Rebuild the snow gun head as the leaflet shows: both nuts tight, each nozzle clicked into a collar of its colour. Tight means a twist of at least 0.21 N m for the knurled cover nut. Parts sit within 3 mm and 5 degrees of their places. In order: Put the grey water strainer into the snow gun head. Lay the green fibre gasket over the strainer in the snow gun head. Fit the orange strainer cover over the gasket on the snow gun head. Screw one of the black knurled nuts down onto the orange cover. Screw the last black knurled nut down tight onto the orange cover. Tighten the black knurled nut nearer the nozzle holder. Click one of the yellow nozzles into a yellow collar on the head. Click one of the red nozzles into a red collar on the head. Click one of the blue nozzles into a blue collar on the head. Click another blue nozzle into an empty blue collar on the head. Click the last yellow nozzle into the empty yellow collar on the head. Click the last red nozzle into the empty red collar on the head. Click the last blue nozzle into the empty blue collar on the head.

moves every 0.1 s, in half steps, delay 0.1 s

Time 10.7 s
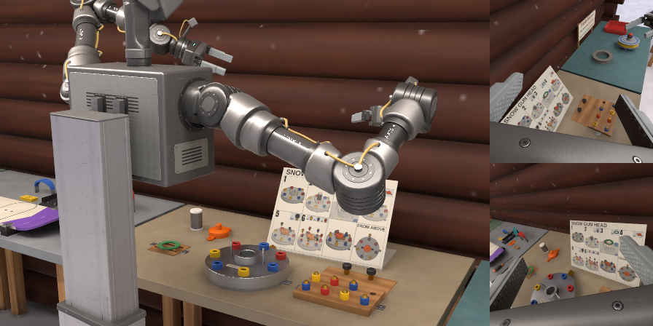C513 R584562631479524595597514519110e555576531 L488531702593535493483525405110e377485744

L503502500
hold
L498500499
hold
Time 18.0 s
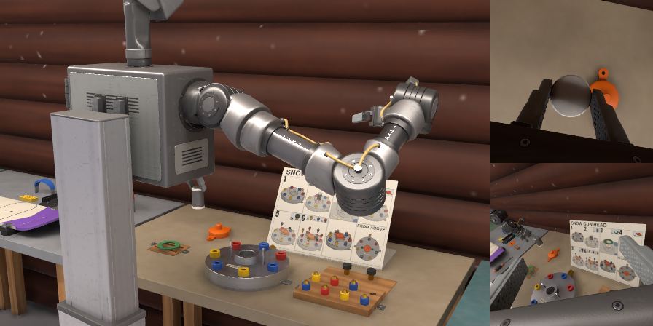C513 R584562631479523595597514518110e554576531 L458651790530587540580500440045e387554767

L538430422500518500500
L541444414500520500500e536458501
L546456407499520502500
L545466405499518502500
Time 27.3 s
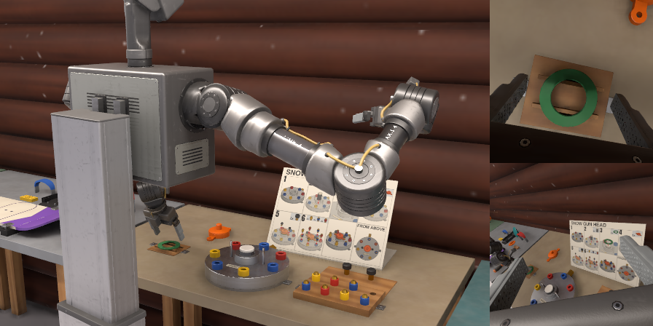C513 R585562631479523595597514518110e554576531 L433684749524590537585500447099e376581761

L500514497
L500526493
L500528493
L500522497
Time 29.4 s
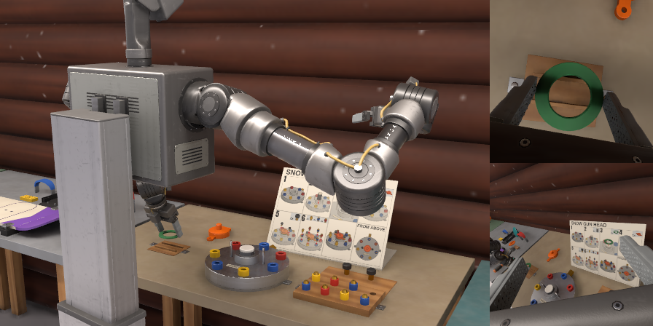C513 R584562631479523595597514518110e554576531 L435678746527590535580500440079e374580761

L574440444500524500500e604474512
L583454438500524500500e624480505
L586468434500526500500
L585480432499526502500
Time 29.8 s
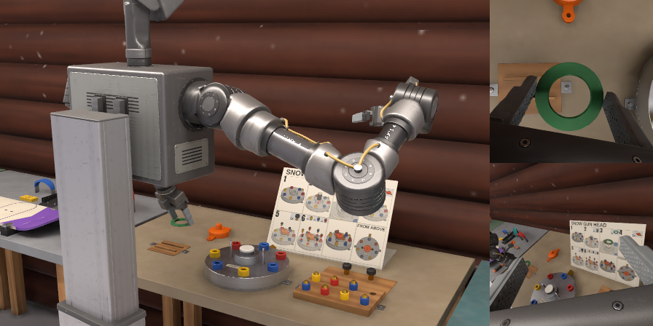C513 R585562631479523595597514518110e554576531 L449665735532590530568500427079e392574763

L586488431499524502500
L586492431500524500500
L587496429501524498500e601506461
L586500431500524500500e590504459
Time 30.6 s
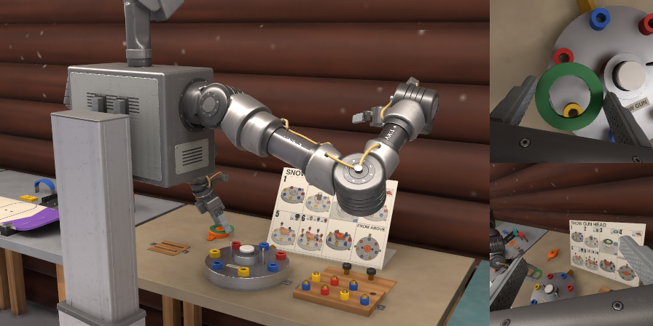C513 R585562631479523595597514518110e554577531 L485662707540590517538501408079e434576749

L576512438498524499500
L563524449500522500500
L540534467501516498500
L518538486500512497500
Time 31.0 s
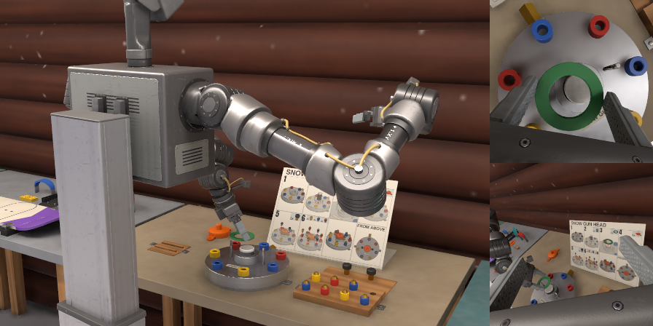C513 R585562630479523595597514518110e554576531 L500665694542590510522501402079e445578740

L502526497
hold
L497502500500500500500
hold
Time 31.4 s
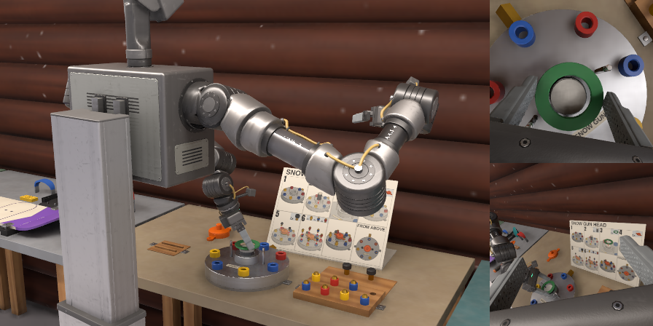C513 R584562631479523595597514518110e554576531 L503670692544590507517500401079e445581738

L500500500
L500500500
L498504499
L498508499
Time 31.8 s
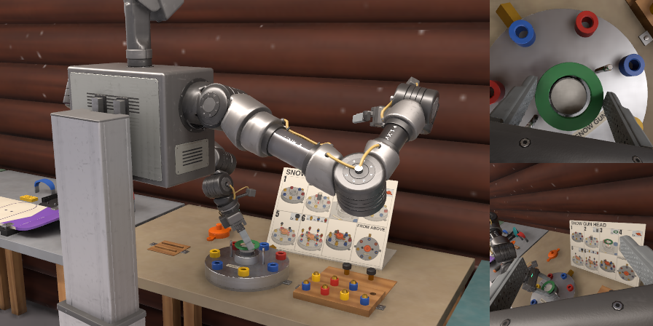C513 R585562630479523595597514518110e554576531 L503670692543590508517500401079e445582738

L497510500
L499510502
L500512500
L500512500
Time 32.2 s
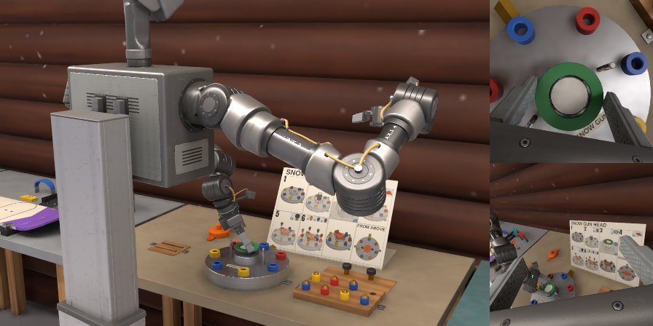C513 R585562631479523595597514518110e554576531 L503672692543590508517500401079e444583738

L498512499
L499512502
L500512500
L500510500
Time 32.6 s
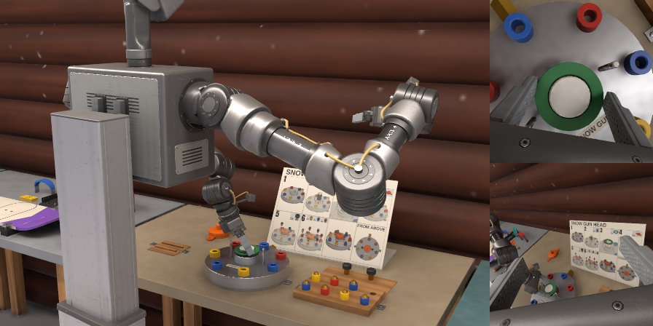C513 R585562631479523595597514518110e554576531 L503675692543590508517500401079e444584737

L498510499
L500510500
L500508500
L500500500
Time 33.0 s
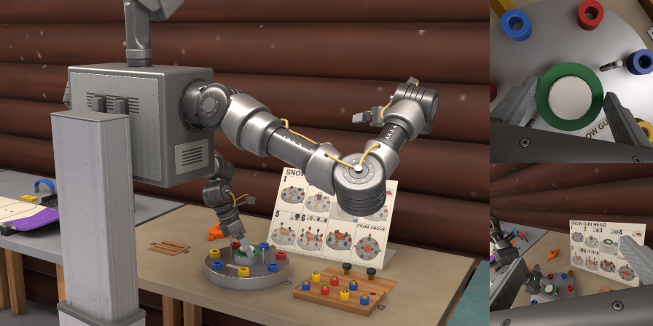C513 R585562630479523595597514518110e554576531 L503676692544590508517500401079e443586737

hold
hold
hold
hold
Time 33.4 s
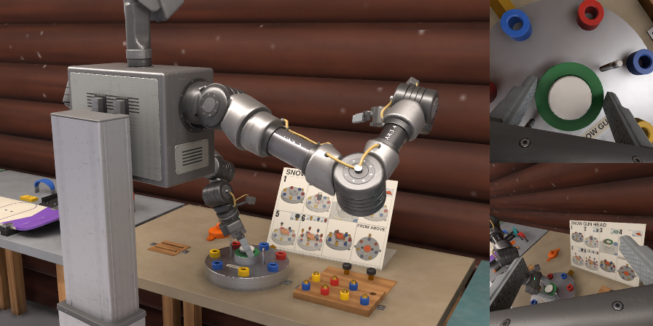C513 R585562631479523595597514518110e554577531 L503676692543590508517500401079e444586737

hold
L499500502500500500511
hold
hold
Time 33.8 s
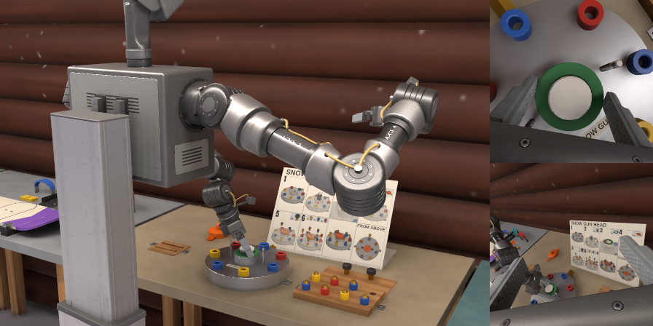C513 R584562630479523595597514518110e554576531 L503676692543590508517500401079e444586737

hold
L498486499
L498464499
L496446517500492500494
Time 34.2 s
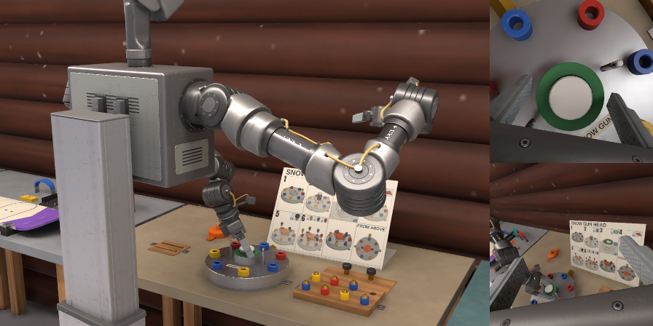C513 R585562631479523595597514518110e554576531 L503676692543590508517500401090e444585737

L488442545500478500500
L479454578501468498488
L472476602501464498500
L468496615501462498494
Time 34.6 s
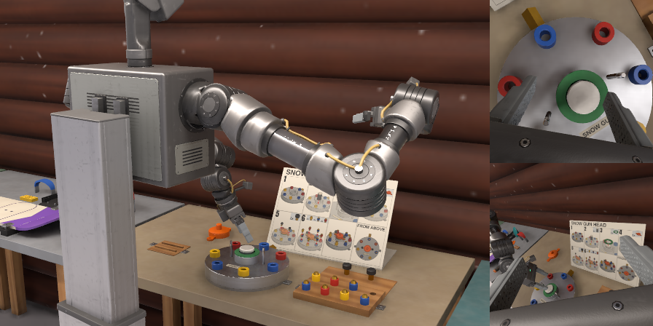C513 R585562630479523595597514518110e554576531 L500665700542590513529500404078e442579742

L466508618501460498500
L467512616503460500494e450496533
L468514615503462500500e453494528
L468514615503462500494e454494526
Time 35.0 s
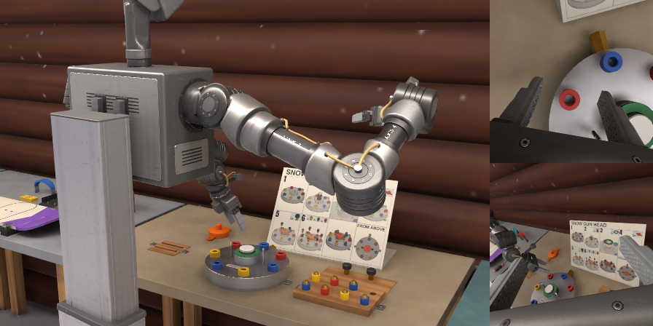C513 R584562631479523595597514518110e554577531 L494665723538589525554501416066e430577751

L465514615502460497500e454496524
L466514613502460497494
L465514615501462498500
L465514612501462498493
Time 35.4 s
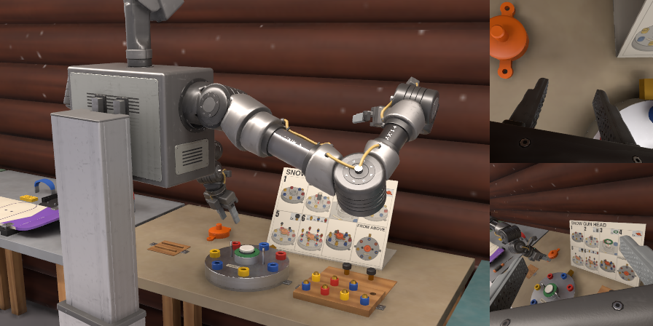C513 R585562630479523595597514518110e554577531 L487668747530588536575501434054e421576756

L465514612503462500500
L467516609503462500495
L469520603502464497500
L475528578501470498500
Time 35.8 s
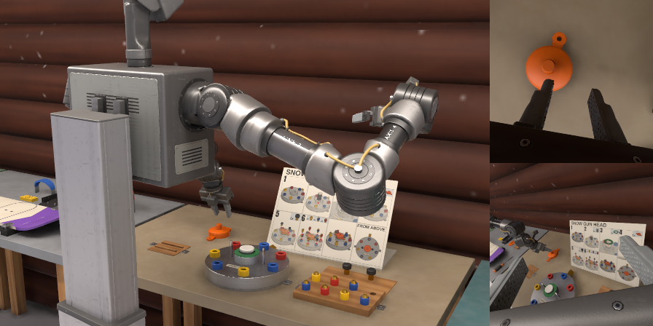C513 R585562631479523595597514518110e554577531 L480672770520588544590501457042e415577758

L485538546501476498500
L493534517501484498500
L498518503
hold
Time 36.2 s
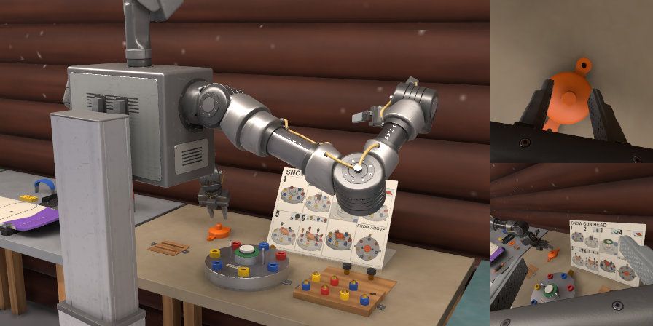C513 R584562631479524595597514518110e554577531 L476678782513587547597500474042e415582756

hold
hold
L501514496
L503528490502500501500
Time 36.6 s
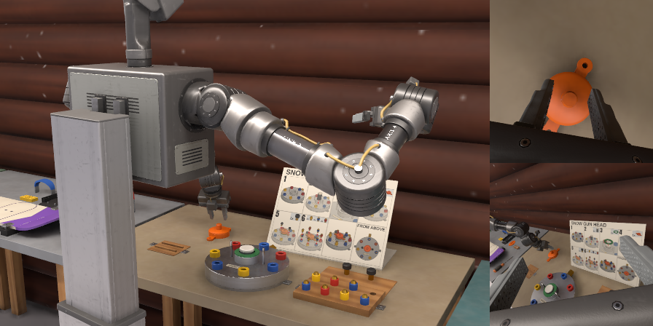C513 R585562630479523595597514518110e554577531 L476679781513587548597500474042e415582755

L503536490
L503532495
L498522499
hold
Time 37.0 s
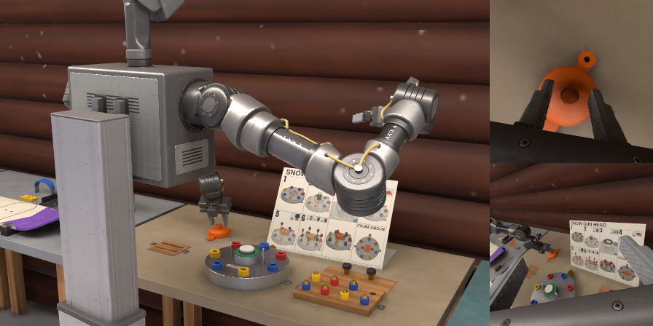C513 R585562630479523595597514518110e554577531 L477685780512587548597501474042e417586753

hold
L500500500500500500471
hold
hold
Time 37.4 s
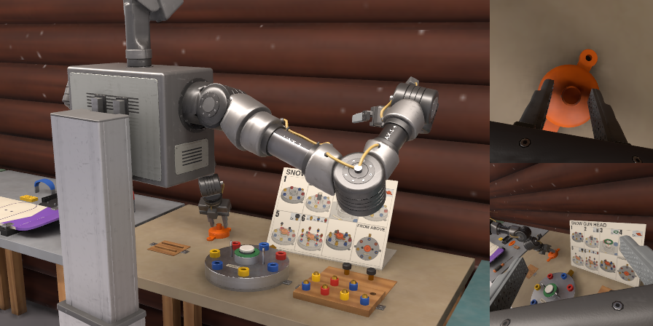C513 R584562631479523595597514518110e554577531 L477686780512587548597501474042e418587753

hold
hold
hold
hold
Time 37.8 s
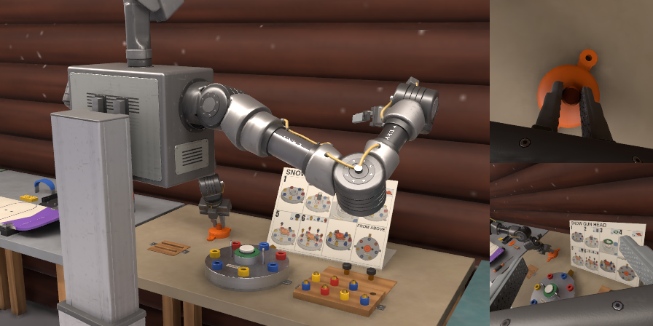C513 R585562631479523595597514518110e554577531 L477686780512587548597501474021e418587752

hold
L501476498500508500500
L504450491500518500500e482458526
L511424474500532500500
L516420446500542500500
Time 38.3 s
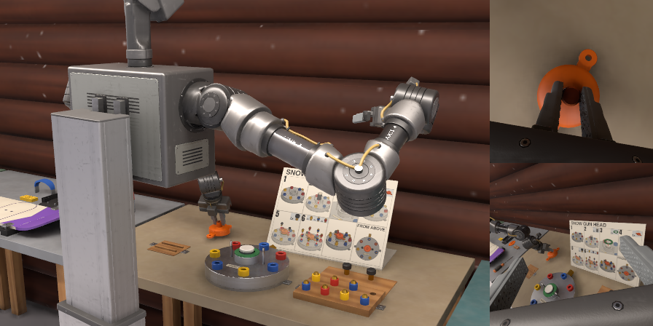C513 R585562631479523595597514518110e554577531 L477682779515587548595500469021e416583755

L524428421500548500500
L531442404500550500500
L536458393500552500500
L535470388500552500500
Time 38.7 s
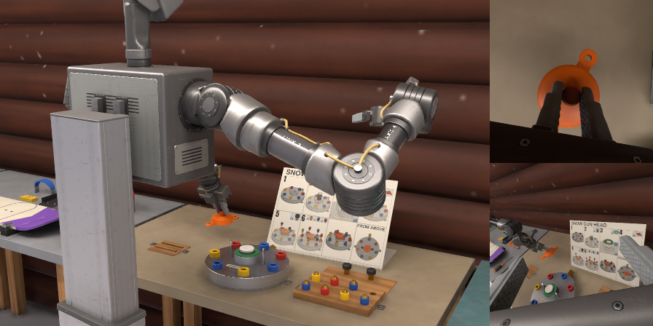C513 R584562631479523595597514518110e554577531 L482667765530587540580500440021e412573760

L535476388500552500500e525484496
L535478385499552502500e535484493
L535480385497552500500e535492488
L532480385498550499500e536494487
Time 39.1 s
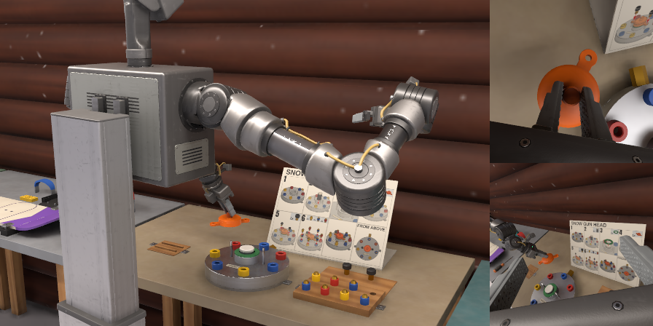C513 R585562631479523595597514518110e554576531 L489662742542587527553501415021e417570759

L532478385500550500500
L532480385500552500500
L530480384500552500500
L529480386498550499500
